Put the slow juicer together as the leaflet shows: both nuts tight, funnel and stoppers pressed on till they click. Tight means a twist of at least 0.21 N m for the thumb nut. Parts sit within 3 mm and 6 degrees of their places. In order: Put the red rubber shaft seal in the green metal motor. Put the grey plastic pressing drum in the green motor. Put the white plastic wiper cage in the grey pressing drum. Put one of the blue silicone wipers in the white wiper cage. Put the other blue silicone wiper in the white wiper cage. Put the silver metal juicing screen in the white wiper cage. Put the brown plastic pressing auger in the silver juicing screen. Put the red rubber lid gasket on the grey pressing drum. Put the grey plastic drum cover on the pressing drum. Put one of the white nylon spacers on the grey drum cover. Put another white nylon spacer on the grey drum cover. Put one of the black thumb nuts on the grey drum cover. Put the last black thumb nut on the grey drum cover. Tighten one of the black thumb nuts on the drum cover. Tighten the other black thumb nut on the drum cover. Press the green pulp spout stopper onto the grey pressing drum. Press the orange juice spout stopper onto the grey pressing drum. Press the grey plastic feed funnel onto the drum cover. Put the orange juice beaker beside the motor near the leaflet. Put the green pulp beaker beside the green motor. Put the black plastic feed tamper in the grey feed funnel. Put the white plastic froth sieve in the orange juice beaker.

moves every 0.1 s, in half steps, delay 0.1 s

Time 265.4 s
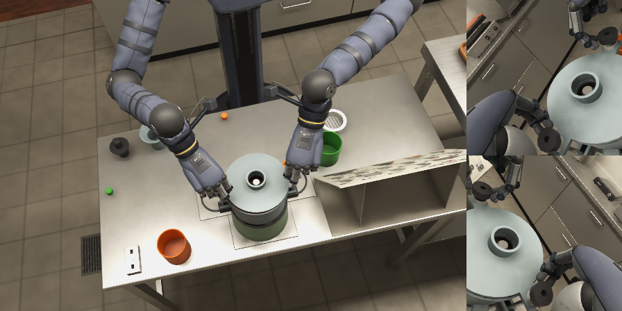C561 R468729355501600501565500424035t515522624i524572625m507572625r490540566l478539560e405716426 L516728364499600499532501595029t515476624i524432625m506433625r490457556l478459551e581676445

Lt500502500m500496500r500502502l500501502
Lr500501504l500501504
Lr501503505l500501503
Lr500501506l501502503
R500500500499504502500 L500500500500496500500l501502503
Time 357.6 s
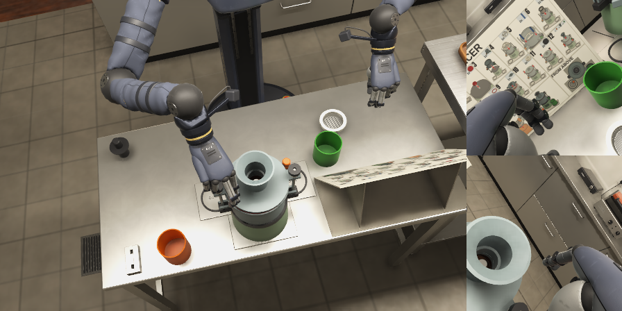C561 R470718351487599493555501417096t515489623i523603625m506605625r490540566l478539559e406705418 L577753432500600500495500600027t515474624i523432626m506432625r490460566l479461560e625688519

R436574475480492525500
R436576475480494525500
R437578474482494524500
R437580474483492522500
R438580475482494519500
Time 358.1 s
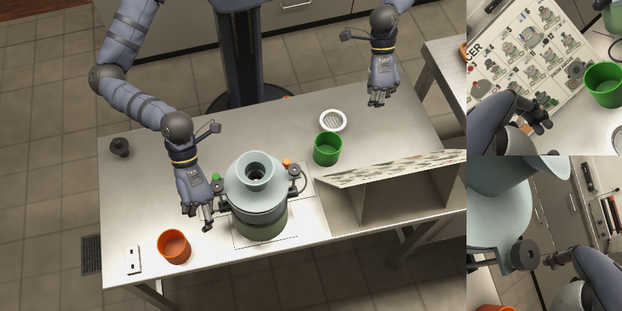C561 R451739343466590475561501420096t515489623i523603625m506605625r490540566l478539559e395709427 L577753432500600500495500600027t515474624i523432626m506432625r490460566l479461560e625688519

R438580475485496516500
R440580476489496511500
R446578478490496510500
R461562485492498507500
R477544490496498505500
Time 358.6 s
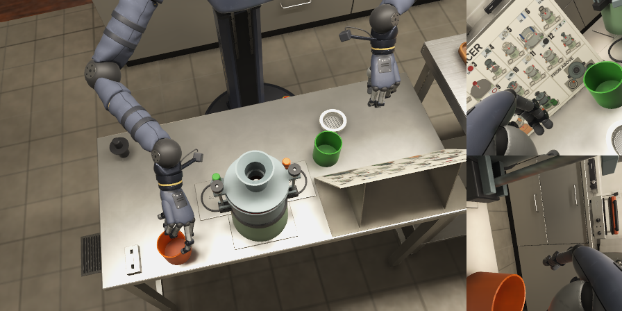C561 R434761336455581462564500423096t515489623i523603625m506605625r490540566l478539559e391713434 L577753432500600500495500600027t515474624i523432626m506432625r490460566l479461560e625688519

R489522494
hold
R502500501
hold
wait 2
R500520500
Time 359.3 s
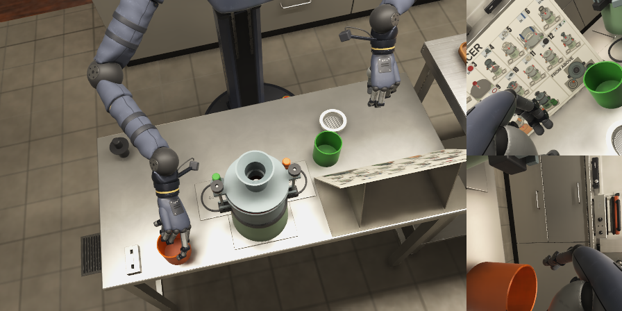C561 R431767334453579461565500424096t515489623i523603625m506605625r490540566l478539559e391715435 L577753432500600500495500600027t515474624i523432626m506432625r490460566l479461560e625688519

R500542500497500500500
R500550500
R500542500
R500524500
hold
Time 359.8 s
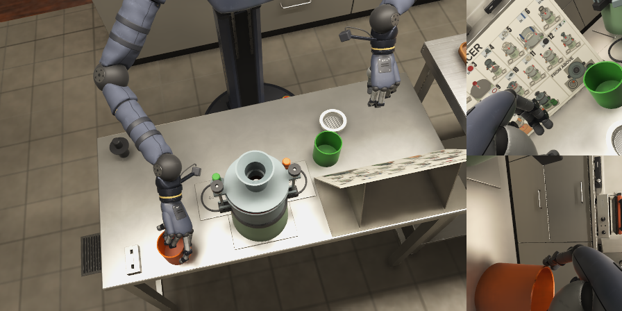C561 R431776334453579460565500424096t515489623i523603625m506605625r490540566l478539559e395718436 L577753432500600500495500600027t515474624i523432626m506432625r490460566l479461560e625688519

hold
hold
Rt500508501i500496500m500494500
Ri500496500
Ri500497500m500494500
Rt500499501i501505498m500494500
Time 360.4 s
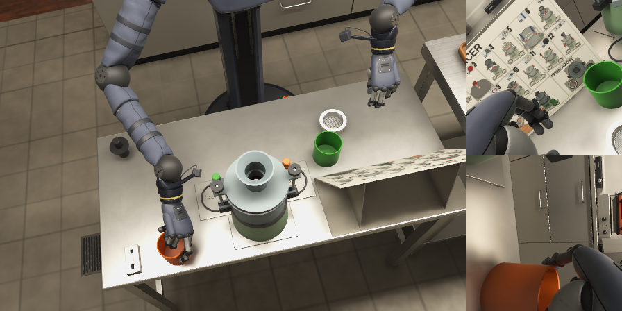C561 R431777334453579460565500424092t515492623i523599627m506601625r490540566l478539559e395719436 L577753432500600500495500600027t515474624i523432626m506432625r490460566l479461560e625688519

Rm500494500
Rm500494500
Rm500495500
Rm500495501
Rm500495501
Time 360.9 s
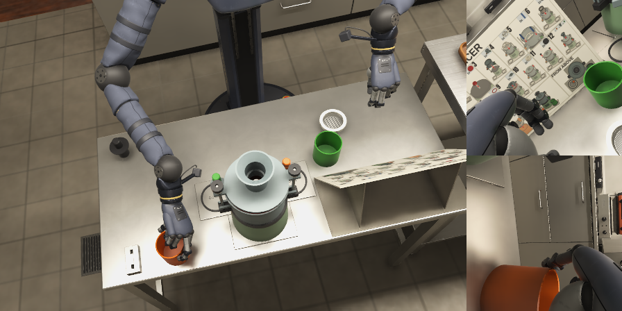C561 R431777334453579460565500424089t515492624i524599626m506593625r490540566l478539559e395719436 L577753432500600500495500600027t515474624i523432626m506432625r490460566l479461560e625688519

Rm500495500
Rm500495500
Rt500504501i500503499m500499499
Rt500511502i499500500m500497499r500500498l501500499
Rt500518503i500497501m500494499r500500497l501500497
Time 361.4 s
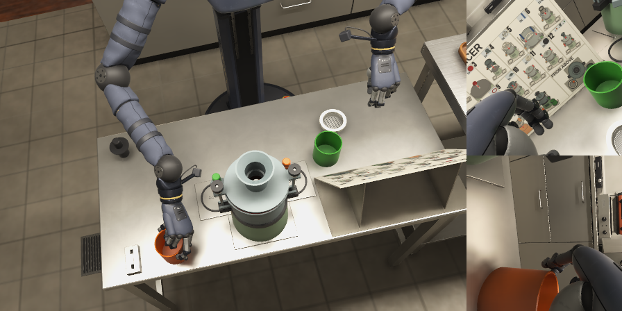C561 R431777334453579460565500424086t515492624i524599626m506588625r490540566l478539559e395719436 L577753432500600500495500600027t515474624i523432626m506432625r490460566l479461560e625688519

R500488500t500517503i500496501m500491499
R500466500i500496501m500489499r500500497e485480493
R500438500t499510501m500487498r500500497l500500498
R500416500m500486498l500500498
R500402500r500500497l501501498
